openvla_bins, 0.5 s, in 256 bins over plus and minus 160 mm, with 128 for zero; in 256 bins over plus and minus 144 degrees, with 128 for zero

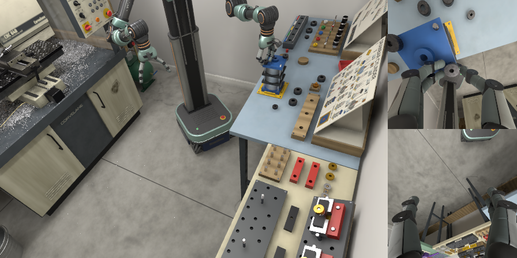R -196 -273 1323, 22 72 66, 89 -42 16, 126, tips 0 -75 146, 12 74 147, -12 74 147. L 364 -349 1345, 15 66 74, -77 55 -33, 28, tips 0 23 145, 12 -22 146, -12 -22 146. Base. Camera 1866, -15 -66 -74

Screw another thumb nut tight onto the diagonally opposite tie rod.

128 128 128 128 128 128 255 128 128 128 128 128 128 128 128 128 129 128 127 121 97 93 56 128 128 128 128 128 128 128 128 128 128 128 128
